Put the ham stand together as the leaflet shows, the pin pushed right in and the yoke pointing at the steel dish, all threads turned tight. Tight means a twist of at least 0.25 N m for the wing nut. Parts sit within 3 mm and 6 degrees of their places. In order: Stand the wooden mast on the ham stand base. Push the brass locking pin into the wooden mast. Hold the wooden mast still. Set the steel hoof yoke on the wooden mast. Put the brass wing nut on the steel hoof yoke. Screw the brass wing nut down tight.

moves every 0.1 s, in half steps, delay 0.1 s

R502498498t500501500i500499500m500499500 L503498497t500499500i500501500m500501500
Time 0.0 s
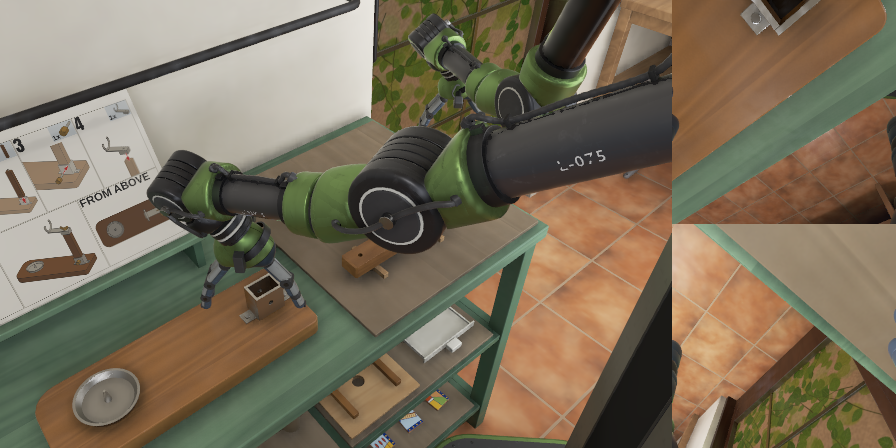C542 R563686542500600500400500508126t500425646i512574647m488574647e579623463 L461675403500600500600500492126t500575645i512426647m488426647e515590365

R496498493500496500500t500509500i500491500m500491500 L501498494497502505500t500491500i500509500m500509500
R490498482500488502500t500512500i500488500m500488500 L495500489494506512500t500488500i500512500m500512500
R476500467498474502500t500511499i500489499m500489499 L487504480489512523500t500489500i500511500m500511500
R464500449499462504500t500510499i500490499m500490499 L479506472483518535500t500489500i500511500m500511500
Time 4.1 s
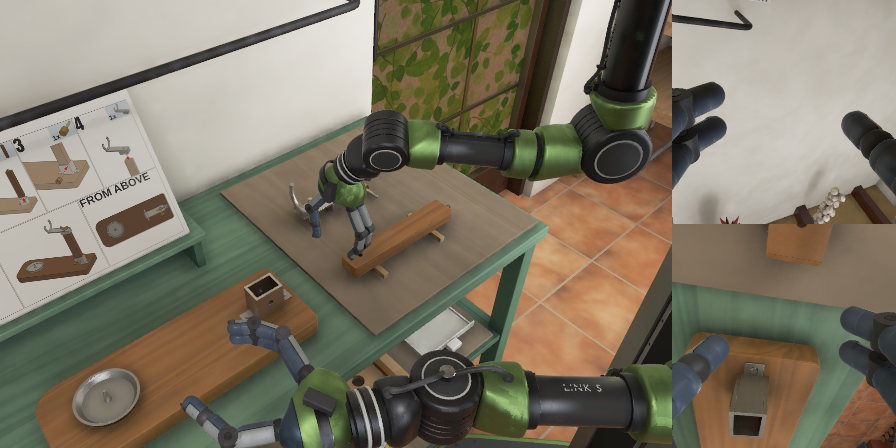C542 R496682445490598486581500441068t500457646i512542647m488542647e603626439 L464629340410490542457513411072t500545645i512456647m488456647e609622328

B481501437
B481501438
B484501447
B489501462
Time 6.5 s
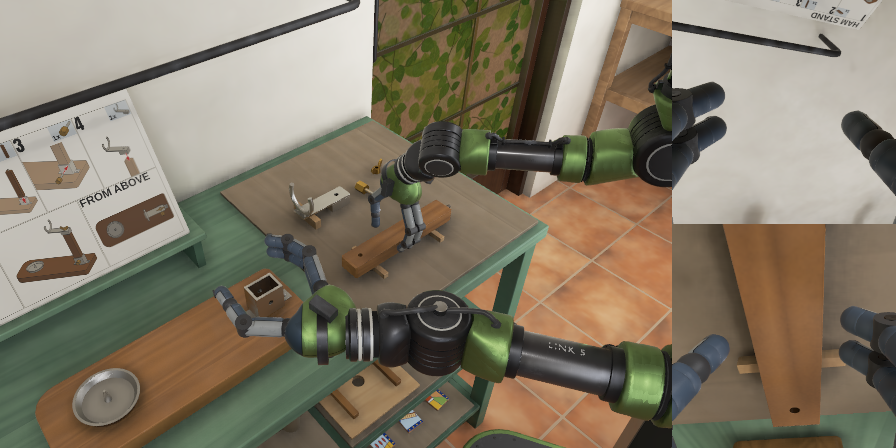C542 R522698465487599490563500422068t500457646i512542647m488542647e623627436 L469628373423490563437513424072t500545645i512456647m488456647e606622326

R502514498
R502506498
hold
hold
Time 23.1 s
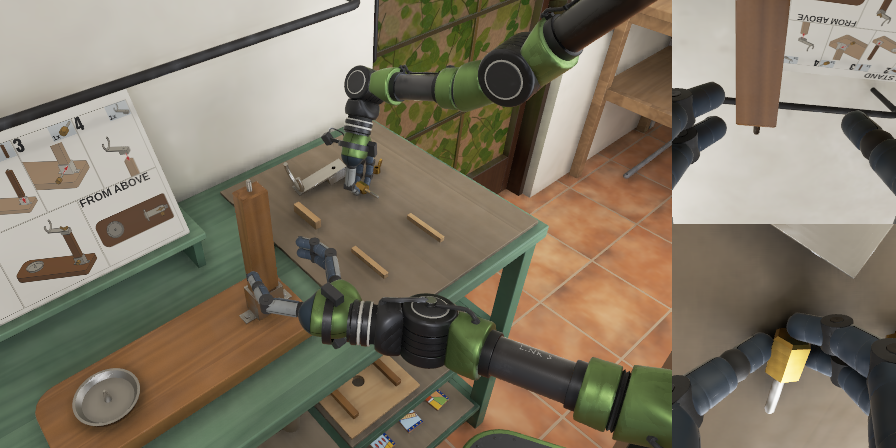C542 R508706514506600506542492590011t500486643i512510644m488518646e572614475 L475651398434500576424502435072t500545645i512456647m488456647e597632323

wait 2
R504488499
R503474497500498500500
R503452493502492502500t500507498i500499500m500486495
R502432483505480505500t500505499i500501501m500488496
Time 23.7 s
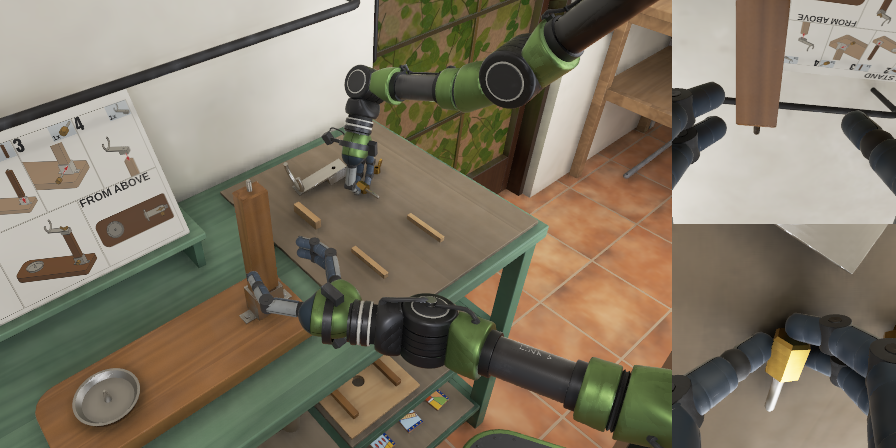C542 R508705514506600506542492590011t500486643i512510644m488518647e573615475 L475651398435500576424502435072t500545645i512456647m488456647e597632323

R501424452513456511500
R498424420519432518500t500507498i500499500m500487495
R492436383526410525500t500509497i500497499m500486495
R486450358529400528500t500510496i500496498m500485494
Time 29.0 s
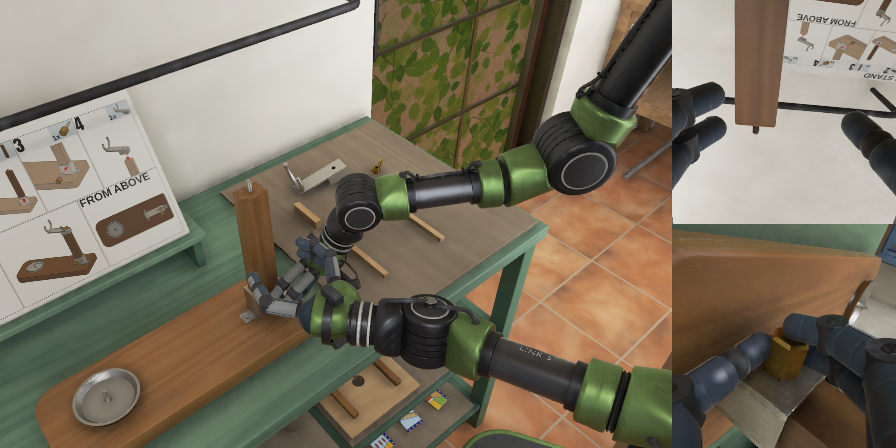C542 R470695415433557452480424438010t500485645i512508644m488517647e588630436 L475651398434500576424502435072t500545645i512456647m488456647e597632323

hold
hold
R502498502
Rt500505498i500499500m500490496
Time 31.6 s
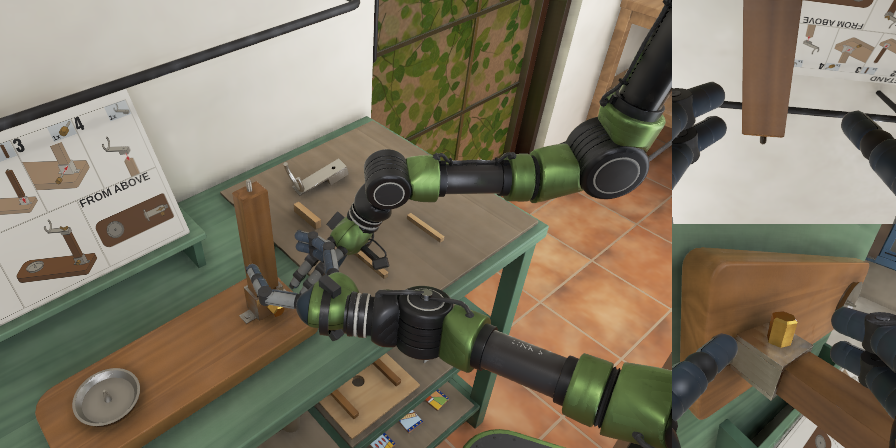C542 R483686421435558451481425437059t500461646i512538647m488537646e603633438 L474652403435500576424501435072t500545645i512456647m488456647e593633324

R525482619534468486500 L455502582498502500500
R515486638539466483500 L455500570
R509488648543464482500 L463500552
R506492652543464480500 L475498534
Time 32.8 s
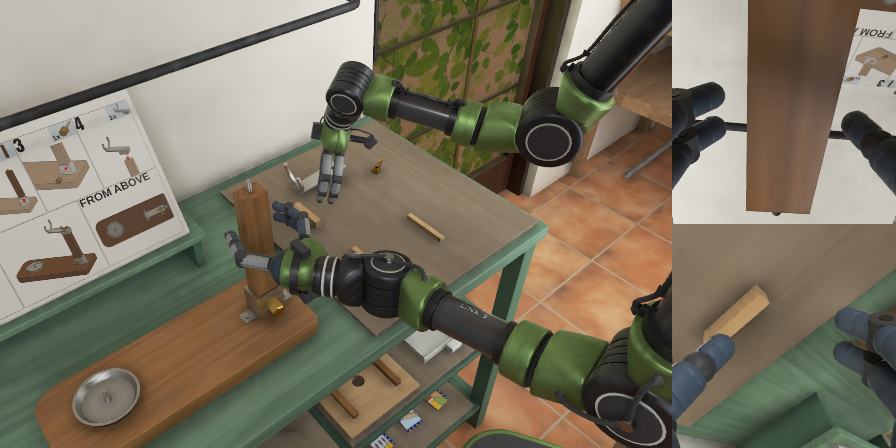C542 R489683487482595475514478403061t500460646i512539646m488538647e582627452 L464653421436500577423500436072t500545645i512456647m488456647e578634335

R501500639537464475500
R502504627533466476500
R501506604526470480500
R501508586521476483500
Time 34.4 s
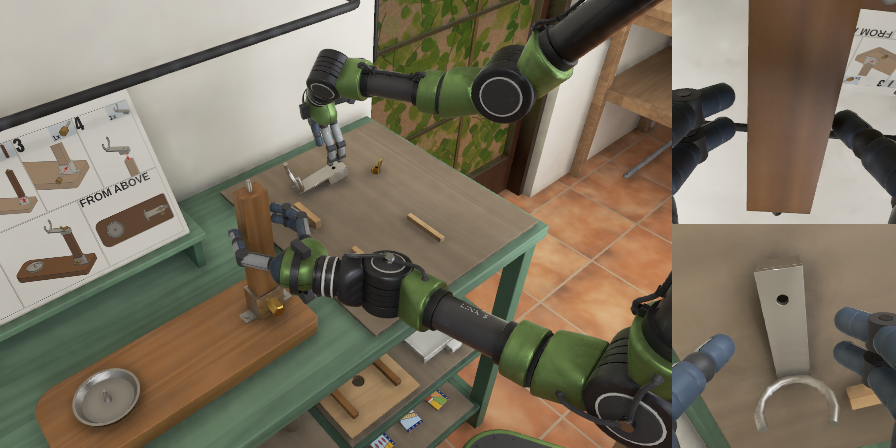C542 R490688524509599505546500411061t500460646i512539646m488538647e567616465 L464653421436500577423500436055t500537646i512464647m488464647e578634335

R509578502 Lt500488500i500512500m500512500
R509572502 Lt500498499i500501499m500501499
R507554503 Lt500488496i500507497m500507497
R506536501 Lt500476490i500517494m500517494
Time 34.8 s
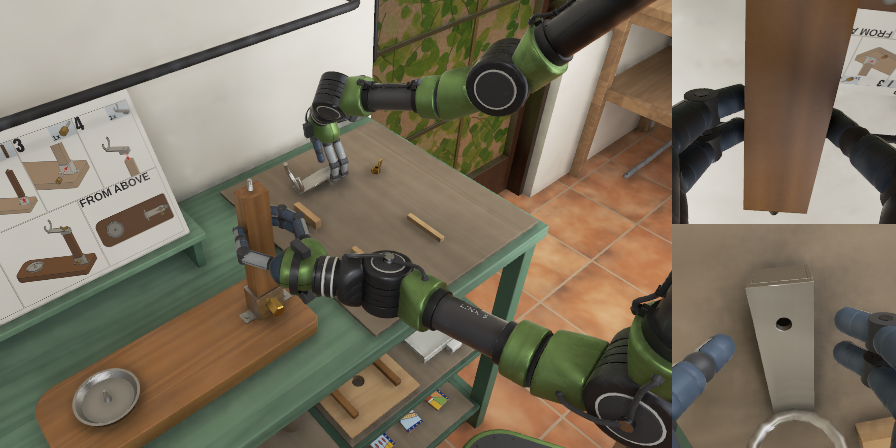C542 R491701525509600505548500413061t500460646i512539646m488538647e565613467 L464653421436500577423500436042t500531646i512471647m488471647e578634335

R504518499 Lt500470487i500523492m500523492
L503498497m500523493
Lt500470488i500525492m500526492
hold
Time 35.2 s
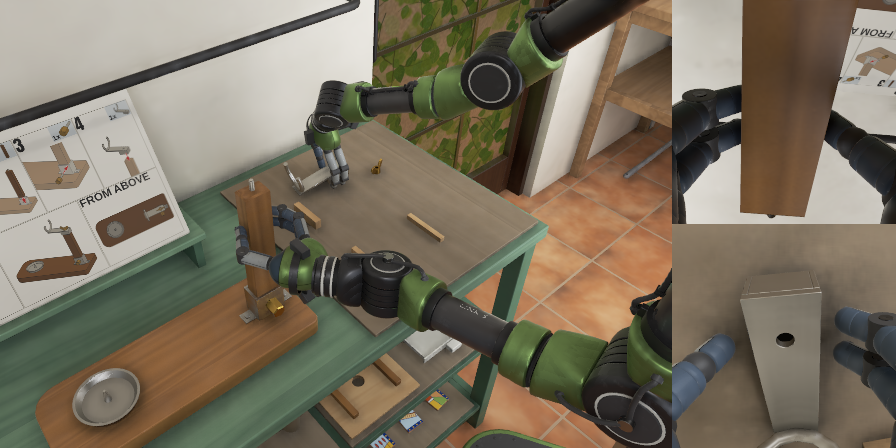C542 R491704525508600505549500413061t500460646i512539646m488538647e563611468 L464653421436500577423500436039t500528644i512472646m488472646e578634335

hold
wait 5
Rt500508500i500492500m500492500
Rt500512500i500488500m500488500
Rt500512499i500488500m500488500
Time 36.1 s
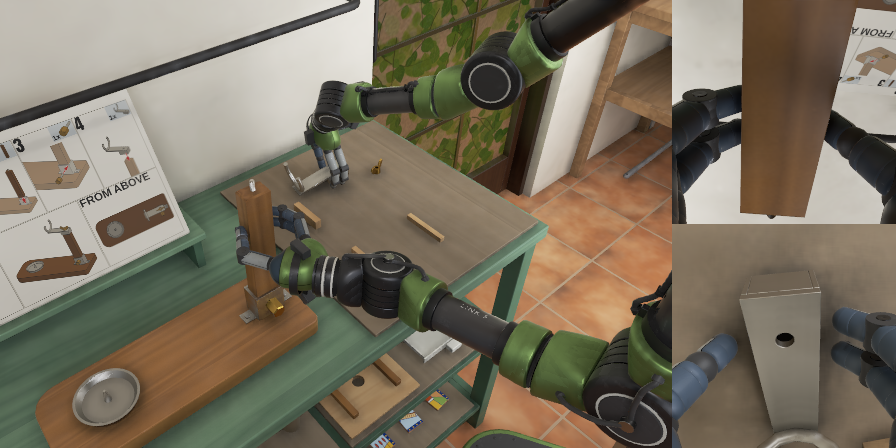C542 R491704525508600505549500413054t500464646i512535647m488535647e563611468 L464653421437500577423500437039t500528644i512472646m488472646e578634335

Rt500513499i500488500m500488500
Rt500508500
Rt500507498i500496499m500495499
Rt500518493i500487495m500486495
Rt500529486i500478491m500478491
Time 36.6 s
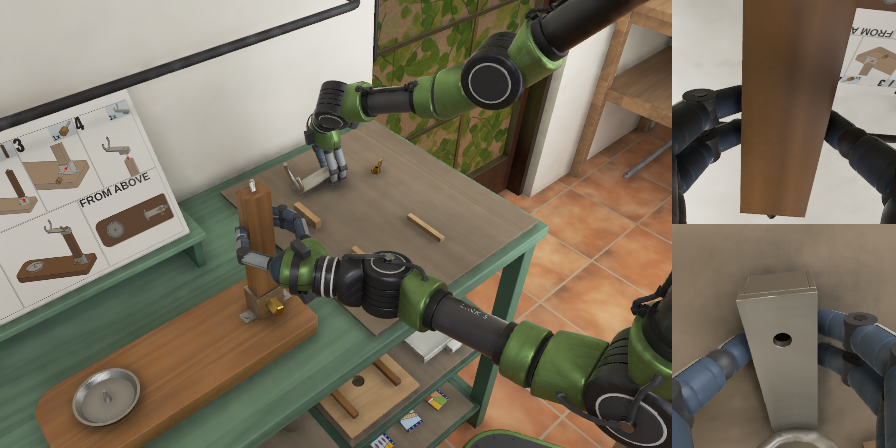C542 R491704525508600505549500413033t500475646i512525647m488525647e563611468 L464652421437500577423500437039t500528644i512472646m488472646e578634335

Rt500529485i500477491m500476490
Rt500530485i500474490m500474490
Rt500529486m500473490
hold
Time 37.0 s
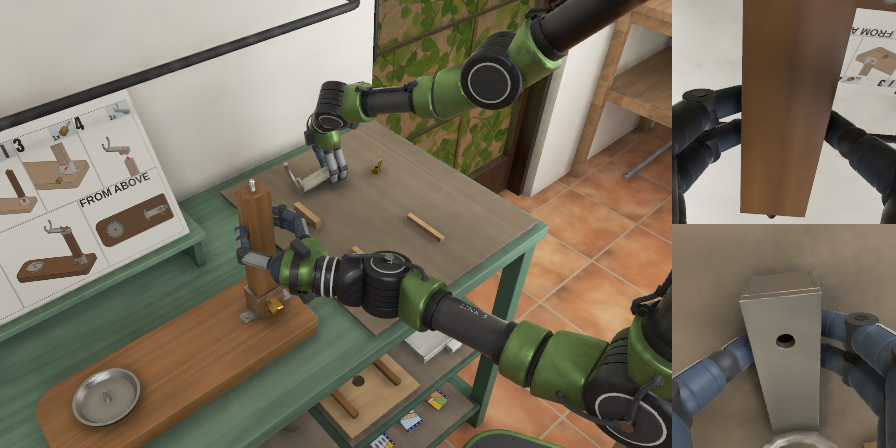C542 R491704525508600505549500413030t500477644i512525646m488525646e563611468 L464653421437500577423500437039t500528644i512472646m488472646e578634335

hold
R503484497
R503470497
R501448496
R498430490
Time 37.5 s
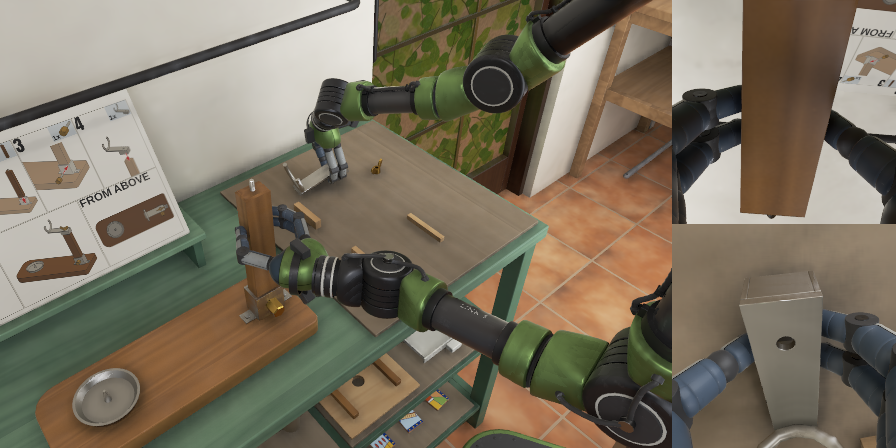C542 R491702525508600505548500413030t500477644i512525646m488525647e564612468 L464653421437500577423500437039t500528644i512472646m488472646e578634335

R489410472503500503500
R482398449503500505500
R472392424502498508500
R464390408500498510500
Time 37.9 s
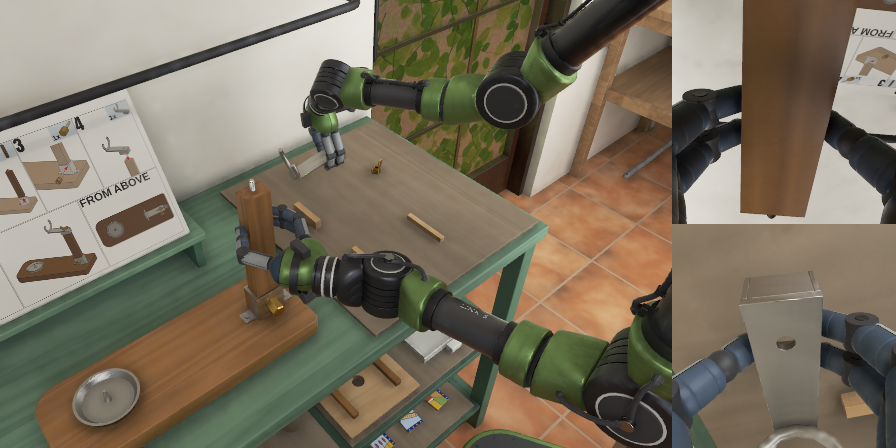C542 R489689521507600507548503413030t500477644i512525646m488525647e569617463 L464653421437500577423500437039t500528644i512472646m488472646e578634335

R460390396496496511500
R456392391494496512500
R454394388494494512500
R453398384493494514500
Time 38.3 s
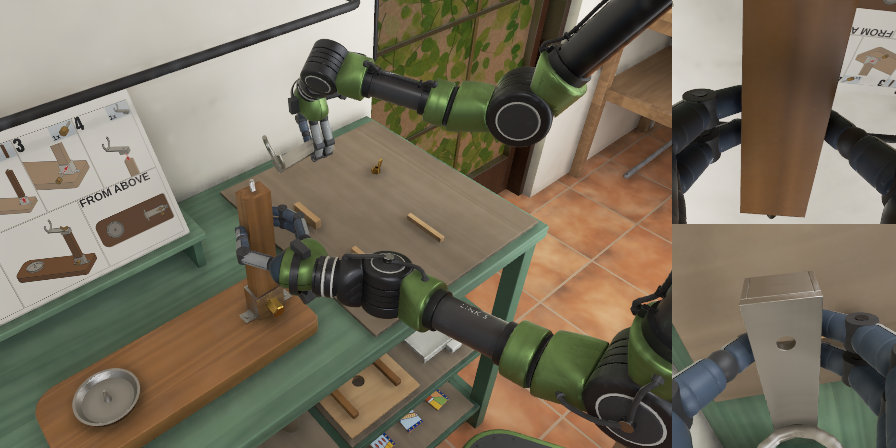C542 R482672505501600506550505414030t500477644i512525646m488525647e572621456 L464653421437500577423500437039t500528644i512472646m488472646e578634335

R450400382493494514500
R448402383491494514500
R447402385491494512500
R447402385489492513500
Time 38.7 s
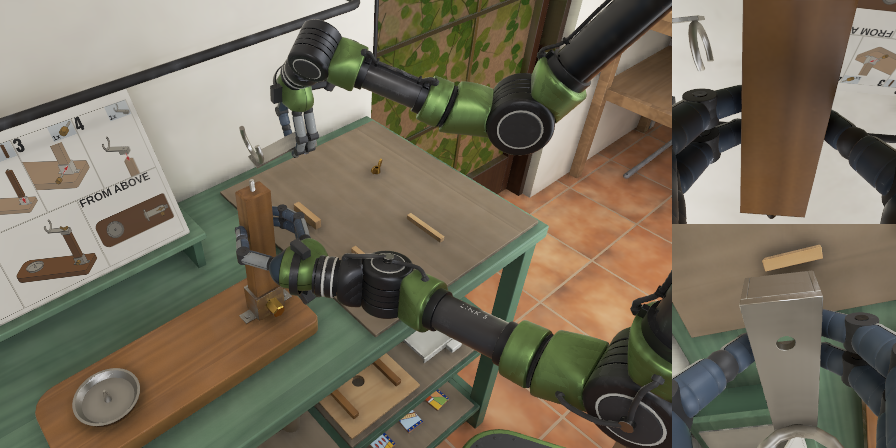C542 R475658488494600503552506415030t500477644i512525646m488525647e570621450 L464652421437500577423500437039t500528644i512472646m488472646e578634335

R447402385489492513500
R446404383489492513500
R448406381488492511500
R448408381486492511500t500528488m500472489
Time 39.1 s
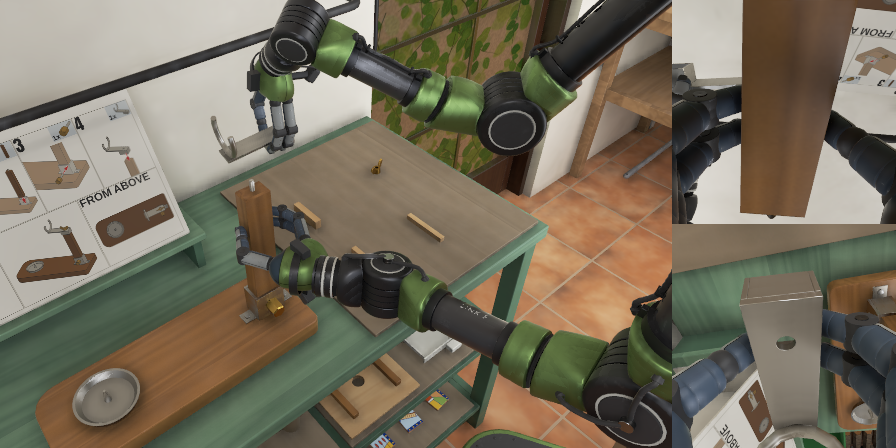C542 R465641468486599496556504417030t500477644i512525646m488525647e563617445 L464653421437500577423500437039t500528644i512472646m488472646e578634335

R451412378486490511500
R455416377486490511500
R466426379488490509500
R475438385490492509500
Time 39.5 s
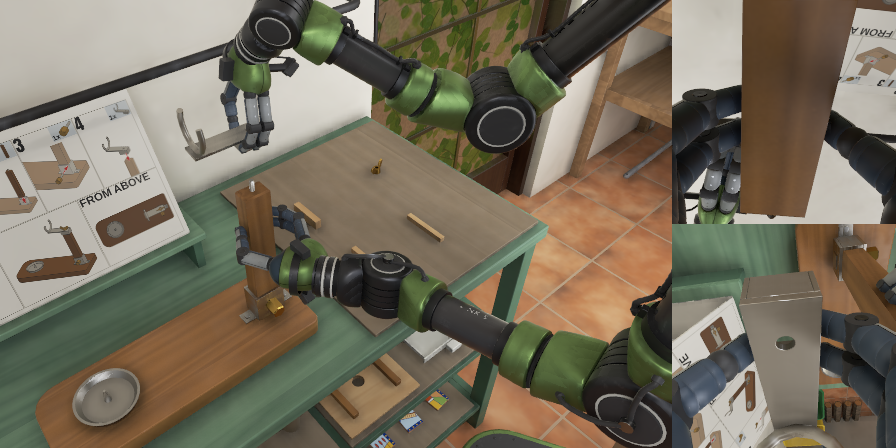C542 R456628448481598489560502420030t500477644i512525646m488525647e556612440 L464653421437500577423500437039t500528644i512472646m488472646e578634335

R489454398493492506500
R499468414495494503500
R504478436
R506486455496498501500
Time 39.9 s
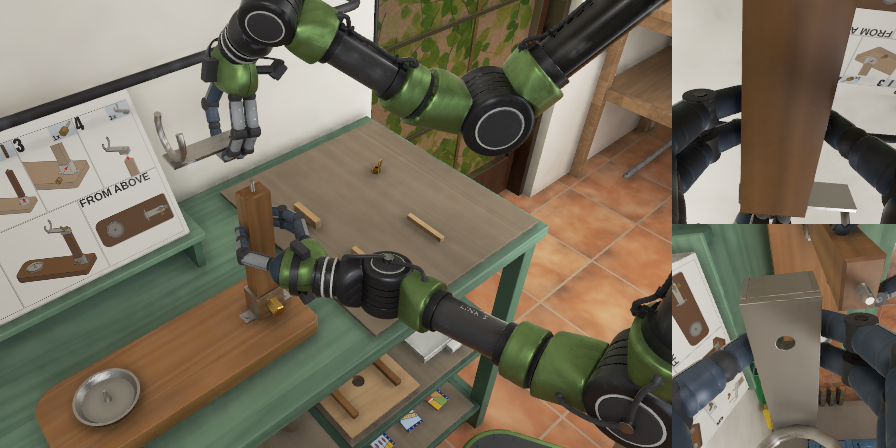C542 R454621432479597484563501422030t500477644i512525646m488525647e552609433 L464653421437500577423500437039t500528644i512472646m488472646e578634335

hold
hold
R503496497
hold
hold
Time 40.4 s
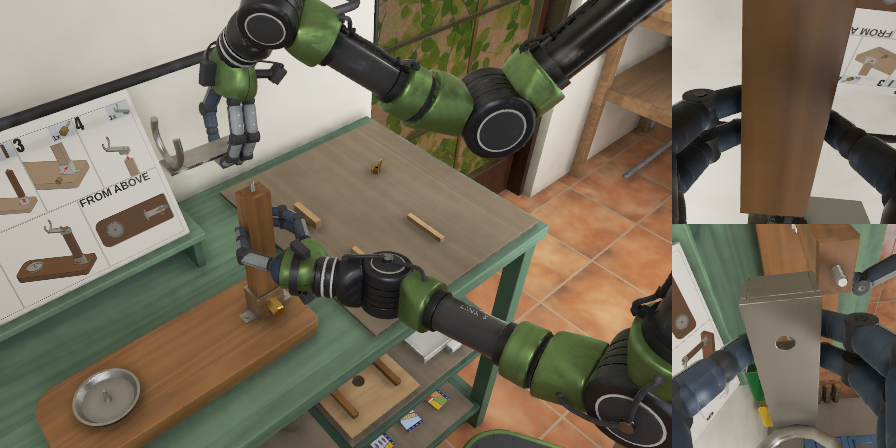C542 R454620427479596483563500423030t500477644i512525646m488525647e552608431 L464653421437500577423500437039t500528644i512472646m488472646e578634335

R511498493
R517500486500498498500
R526504478499498496500
R531510472499498494500
R533518472501500494500
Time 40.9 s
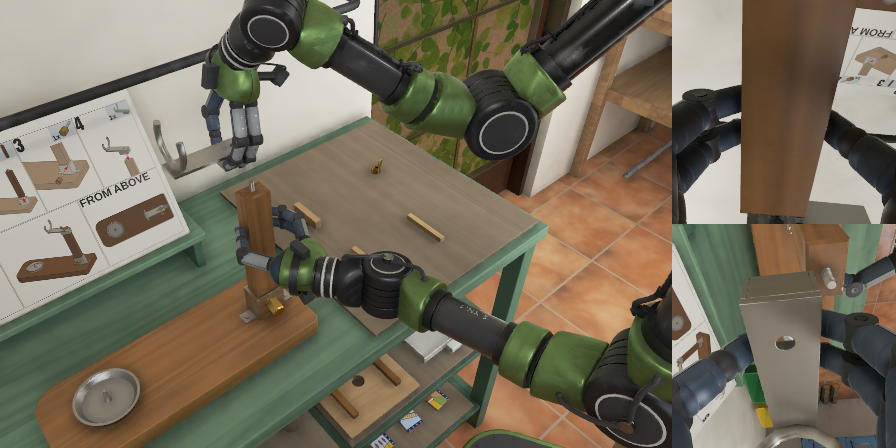C542 R456621426480597483564499423030t500477644i512525646m488525647e553609430 L464653421437500577423500437039t500528644i512472646m488472646e578634335

R531526474
R524532480501500496500
R519540485
R511542493
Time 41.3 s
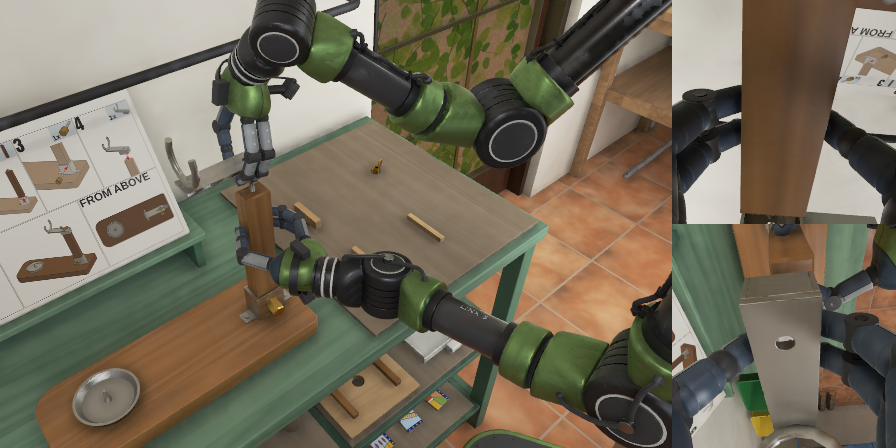C542 R460625421484597483564498423030t500477644i512525646m488525647e556611428 L464653421437500577423500437039t500528644i512472646m488472646e578634335

R507544496
R504540499498500500500
R504534499
R504526501
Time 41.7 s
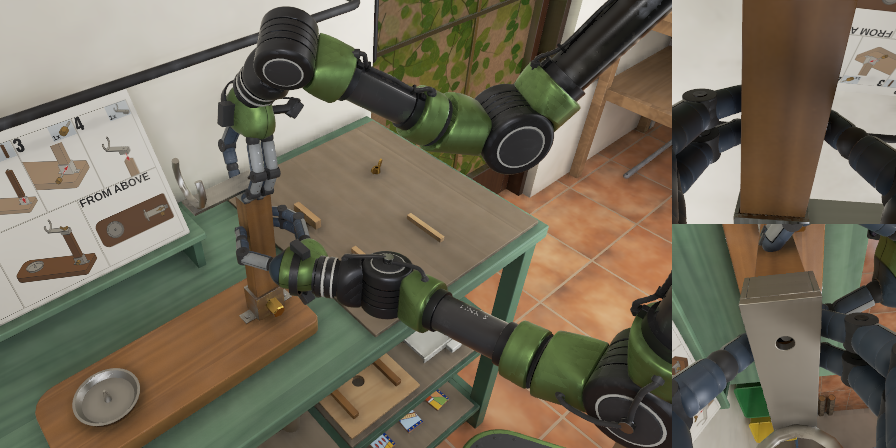C542 R461632420485597483564497423030t500477644i512525646m488525647e559614428 L464653421437500577423500437039t500528644i512472646m488472646e578634335

R504518501
R504510501
hold
hold
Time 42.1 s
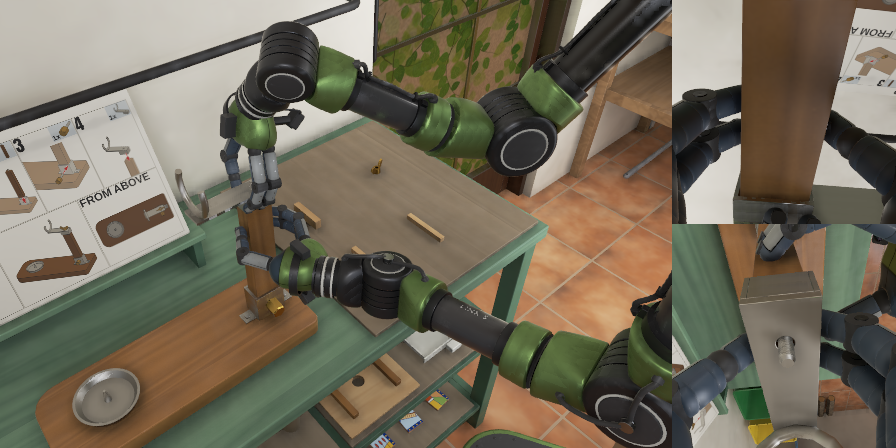C542 R461636420485597483564497423030t500477644i512525646m488525647e560615429 L464653421437500577423500437039t500528644i512472646m488472646e578634335

R502500502500500500500t500522492i500480493m500478492 L504498501
Rt500508498i500493498m500492498 L507498503
R502498502t500499500i500501500m500501500 L507498505
R502494500t500498500i500502500m500502500 L509498504
R504484499t500497500i500503500m500503500 L509498504
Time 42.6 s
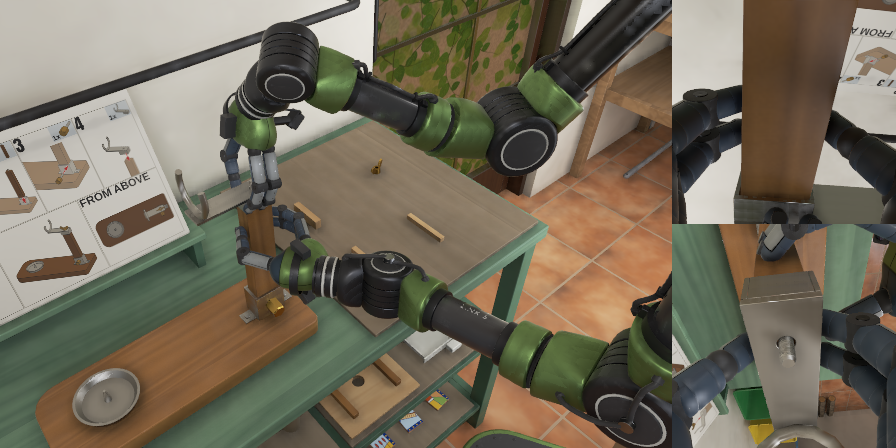C542 R461636420485597483564497423032t500477644i512526646m488526647e560615429 L464653421436500577423500436039t500528644i512472646m488472646e578634335

R504470499t500496500i500503500m500503500 L509498504
R505450503497504503500t500492500i500507500m500507499
R506438509491514506500t500492501i500505500m500506500
R511438522476536514500m500504500
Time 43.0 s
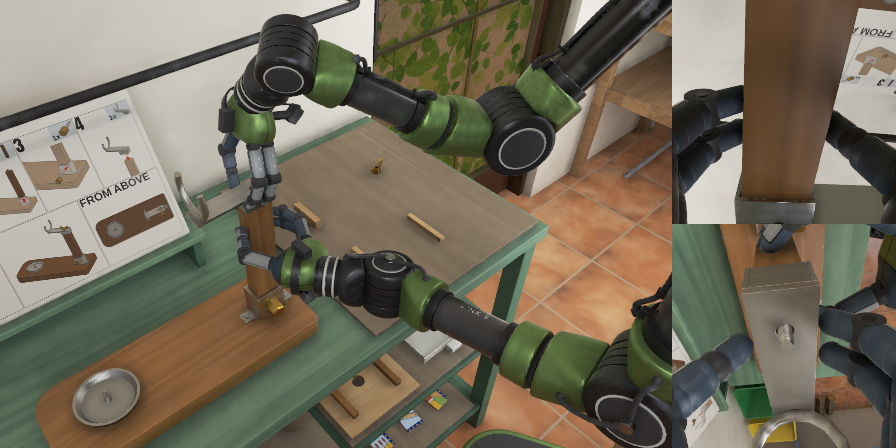C542 R461632420484597483564496423042t500471644i512530646m488530647e559614428 L464652421436500577423500436039t500528644i512473646m488473646e578634335

R519446537461560519500
R525464554449582526500i500501500
R529478565441596530500
R534496576437602531500
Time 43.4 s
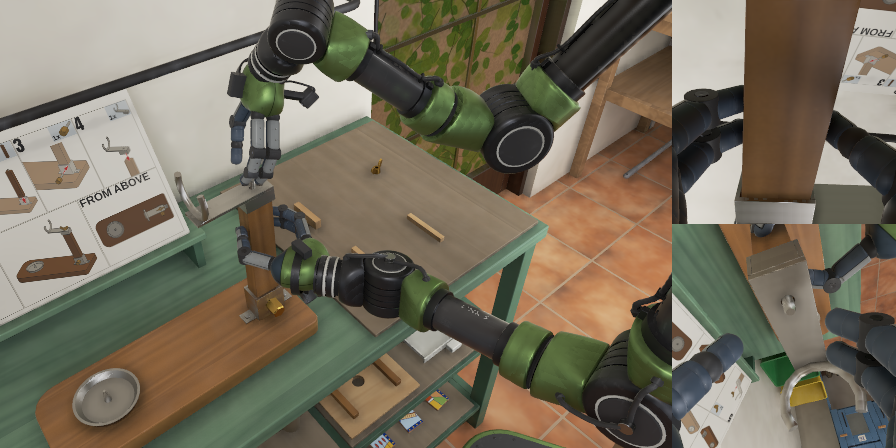C542 R462624423473593474547490412051t500466645i512533646m488534647e561615432 L464652421436500577423500436039t500528644i512473646m488473646e578634334

R537508582437606531500
R541522587437608529500 L507498505
R541530589437610529500
R544538593437610529500
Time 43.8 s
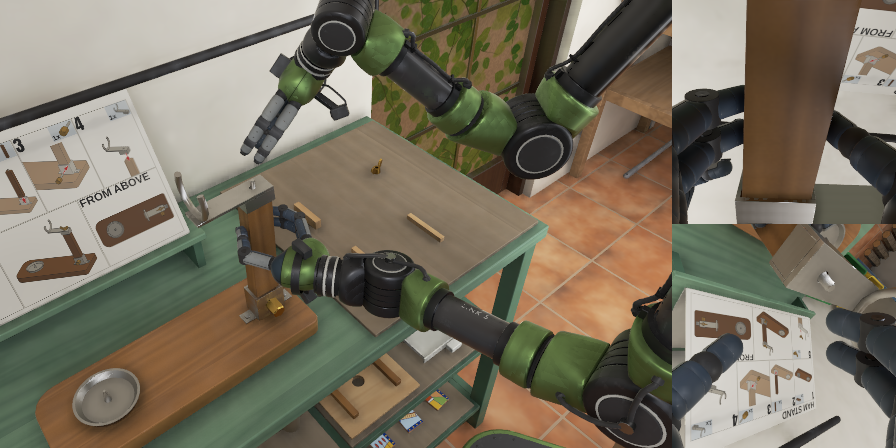C542 R467624436438573471492457410051t500465645i512534646m488534647e572623437 L464652421436500577423500436039t500529644i512473646m488473646e578634334

R544542594439610530500
R547546596439610530500
R549550596439610528500
R551552597439612528500
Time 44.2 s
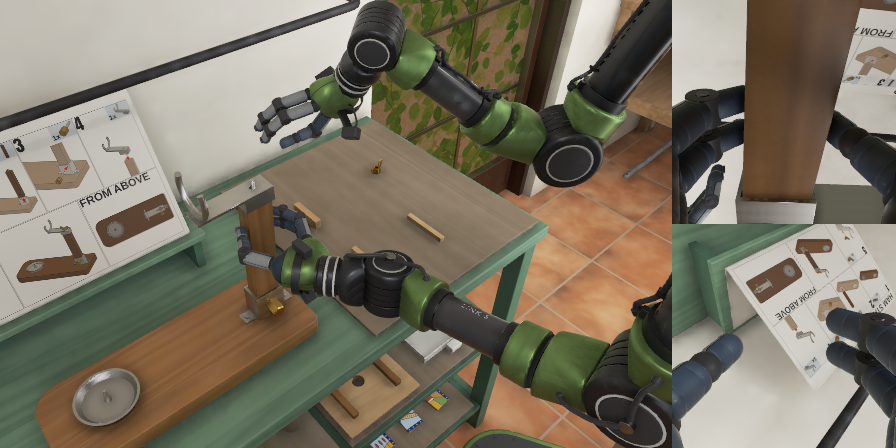C542 R472630451416554495457427447051t500465645i512534646m488534647e587629440 L464652421436500577423500436039t500529644i512473646m488473646e578634335

R551552597439612528500
R553554597439612530500
R553556595439612530500
R555558594439612530500
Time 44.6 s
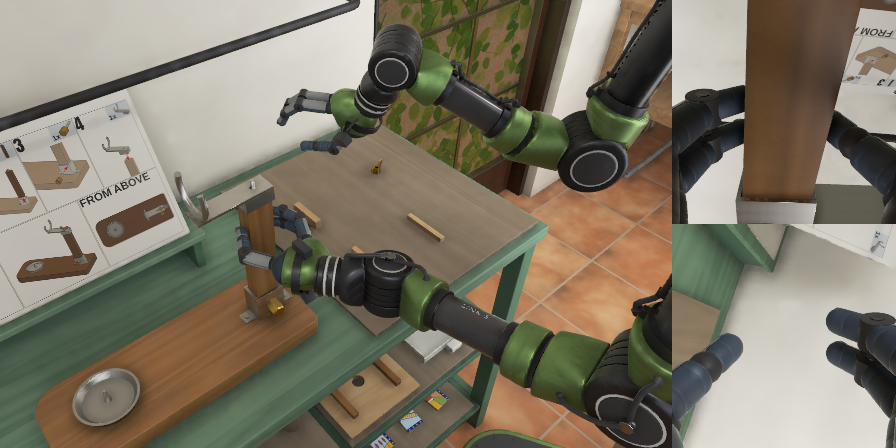C542 R479638468416545531454411504051t500465645i512534646m488534647e597632441 L464652421436500577423500436039t500529644i512474646m488473646e578634335

R555558594439612530500
R555558594441612530500
R553556595441612530500
R552558593441610530500
